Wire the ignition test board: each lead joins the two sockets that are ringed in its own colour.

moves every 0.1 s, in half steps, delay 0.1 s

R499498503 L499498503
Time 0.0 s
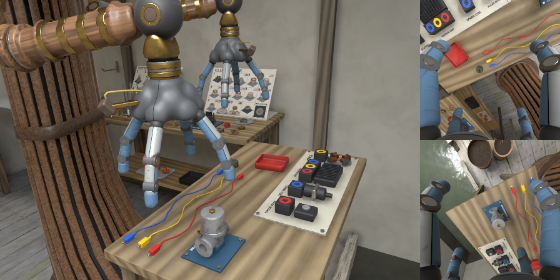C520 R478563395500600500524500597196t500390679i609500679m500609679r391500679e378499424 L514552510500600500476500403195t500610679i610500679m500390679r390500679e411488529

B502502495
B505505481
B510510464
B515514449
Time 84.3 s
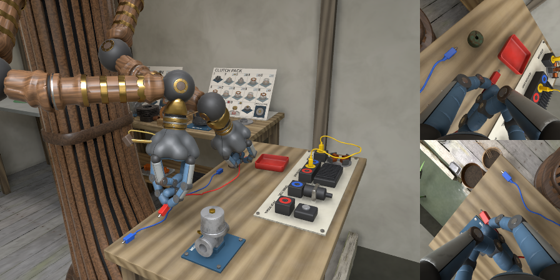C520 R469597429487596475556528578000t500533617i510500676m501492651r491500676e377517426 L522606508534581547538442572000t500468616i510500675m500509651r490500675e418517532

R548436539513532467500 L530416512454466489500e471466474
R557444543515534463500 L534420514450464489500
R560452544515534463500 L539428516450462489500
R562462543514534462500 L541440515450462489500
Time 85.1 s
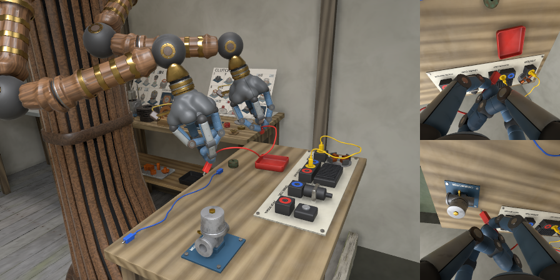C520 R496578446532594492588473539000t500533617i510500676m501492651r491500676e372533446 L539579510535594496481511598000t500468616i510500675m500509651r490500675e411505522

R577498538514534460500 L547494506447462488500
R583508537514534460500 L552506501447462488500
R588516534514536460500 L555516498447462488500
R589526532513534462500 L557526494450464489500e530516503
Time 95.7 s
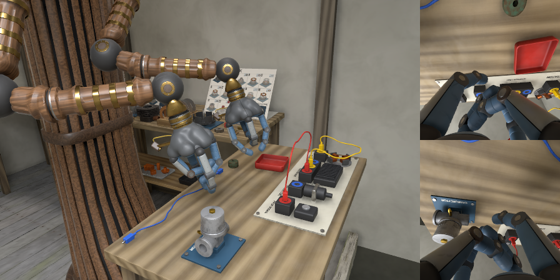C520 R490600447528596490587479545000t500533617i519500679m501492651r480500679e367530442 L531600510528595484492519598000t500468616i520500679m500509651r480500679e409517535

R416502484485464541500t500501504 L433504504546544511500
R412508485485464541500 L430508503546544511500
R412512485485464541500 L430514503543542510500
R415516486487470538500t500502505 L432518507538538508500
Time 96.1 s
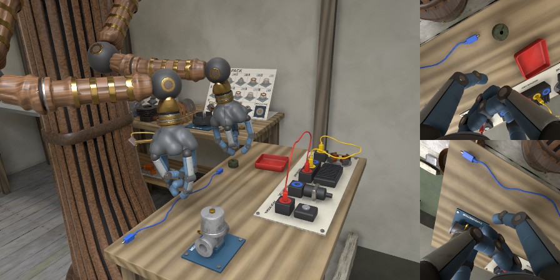C520 R470602442502598482573511568000t500532617i519500679m501492651r480500679e369520429 L516601511520598508526487596000t500468616i520500679m500509651r480500679e404520541

R423518489490476529500 L436518507530530507500t500498504e482506518
R433518491493482521500 L445518507521522507500
R443516493495488516500 L453518505513514505500
R454514496 L465516506
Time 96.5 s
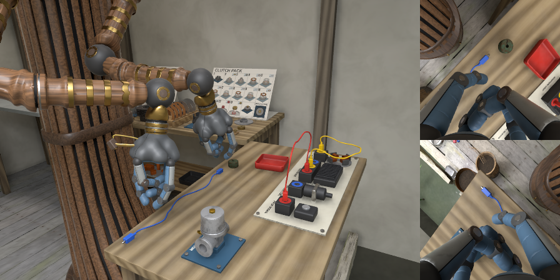C520 R452606438485595473554531578000t500533616i519500679m501492651r480500679e369514423 L502605512519595526548468581000t500468616i520500679m500509651r480500679e399522546

R468510498 L474512506503502501500t500498505
R483506502501500502500t500502504 L487504504
hold
hold
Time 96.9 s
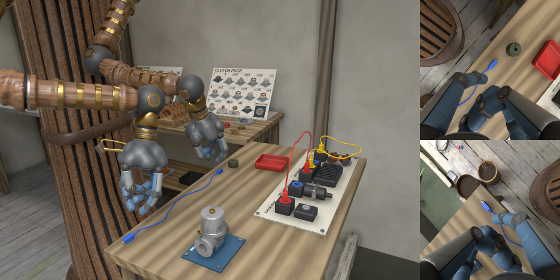C520 R445608437482594471551534579000t500533617i519500679m501492651r480500679e365512422 L496607513519594529551465578000t500468616i520500679m500509651r480500679e397523549

R501498502t500502505
L499500503t500498504
hold
R499496503 L497498504
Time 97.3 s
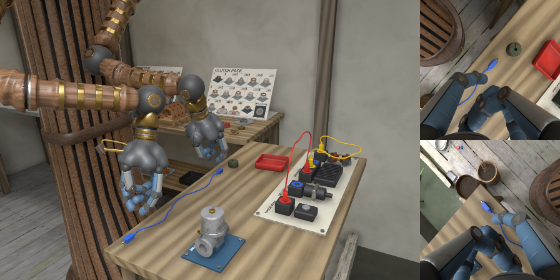C520 R445608437482594472551534579000t500533616i519500679m501492651r480500679e365512422 L496608513519594529551465579000t500468617i520500679m500509651r480500679e397523549

hold
Lt500498505
Rt500501504
hold
Rt500502505
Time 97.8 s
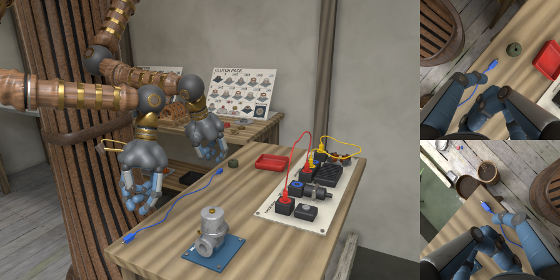C520 R445608437482594472551534579000t500533617i519500679m501492651r480500679e365512422 L496607513519594529551465579000t500468616i520500679m500509651r480500679e397523549

R497508499498500501500
R493524495496500502500 Lt500498504
R493532495491500504500
R495534494483500511500
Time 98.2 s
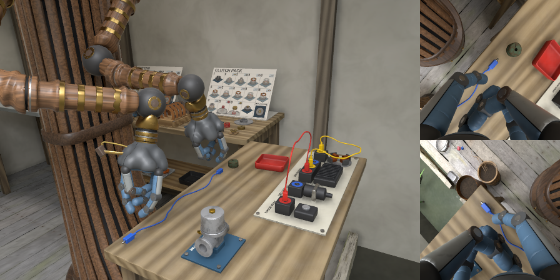C520 R444611436481594470551535579000t500533616i519500679m501492651r480500679e366513422 L496607513519594529551465579000t500468617i520500679m500509651r480500679e397523549

R496534496477500516500
R496532497471500519500 Lt500498505
R495530498470498517500t500501504
R495528498476498514500
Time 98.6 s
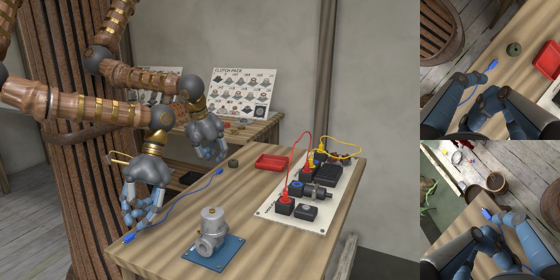C520 R443618434471585456546553572000t500533617i519500679m501492651r480500679e377517426 L496607513519594529551465579000t500468616i520500679m500509651r480500679e397523549

R495522498485500510500
R497518499493500504500t500502505
R498512501 Lt500498504
hold
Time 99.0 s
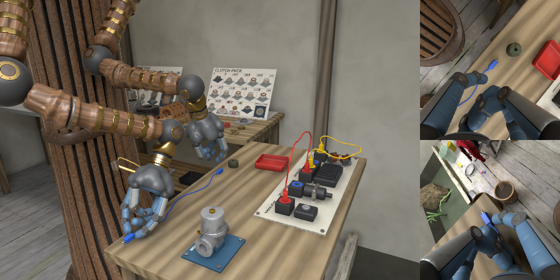C520 R442624433465577446541564564000t500532616i519499679m501492651r480500679e385521430 L496607513519594529551465579000t500468617i520500679m500509651r480500679e396523549

Ri502503500r499502501
Ri503505500r499504501
Ri498505501r504504501 Lt500498505
Rt500502504i479502488r519502489
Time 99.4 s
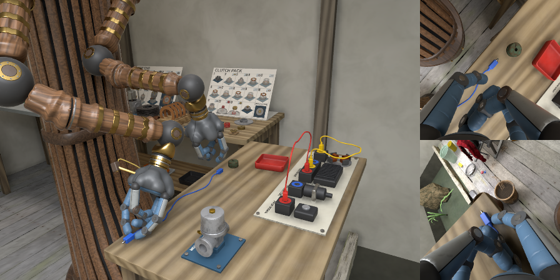C520 R442624433466576445541565564000t500532617i519499678m501492651r481499678e385521431 L496607513519594529551465579000t500468616i520500679m500509651r480500679e397523549

hold
Ri486500490r512501492
Rt500502505i488500491r511501493
Lt500498504
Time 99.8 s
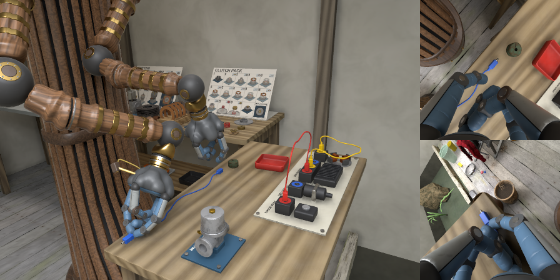C520 R442624433466576445541564564000t500533616i510500674m501492651r490500675e385521431 L496607513519594529551465579000t500468617i520500679m500509651r480500679e397523549

hold
Ri488500492
hold
Lt500498505
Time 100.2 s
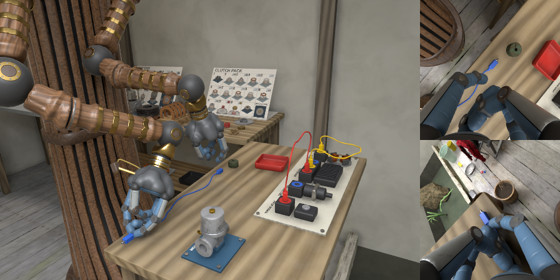C520 R442624433466577446541564564000t500533617i510500674m501492651r490500675e385521431 L496607513519594529551465579000t500468616i520500679m500509651r480500679e397523549

hold
hold
hold
Ri491500497r508500498
Ri481500486r520500486 Lt500498504
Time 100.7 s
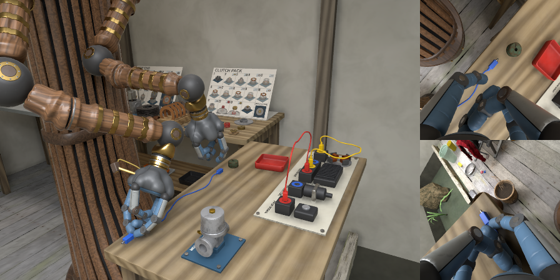C520 R442624433466577446541564565000t500533617i510500674m501492651r490500675e385521430 L496607513519594529551465579000t500468617i520500679m500509651r480500679e397523549

hold
Ri480500484
Ri480500485
Rr519500486 Lt500498505
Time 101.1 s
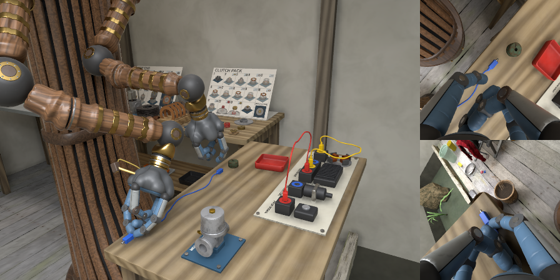C520 R442624433466577446541564565000t500533617i510500674m501492651r490500675e385521431 L496607513519594529551465579000t500468616i520500679m500509651r480500679e397523549

Rt500501504
hold
hold
R499490503502500499500 L502514508e499490485
R498480501506500495500 L504530516502500499500t500498504e499484476
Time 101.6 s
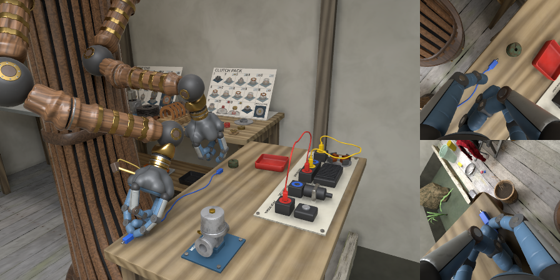C520 R442624433466577446541564565000t500532616i510500674m501492651r490500675e385521430 L496608513519594529551465578000t500468617i520500679m500509651r480500679e397523549

R499476498513500491500 L504536516510500493500e506496490
R500476500522500485500 L502536513518500487500e516510505
R501476502526500480500 L500536513525500483500e526516507
R499476503527500482500 L502536513527500482500t500498505
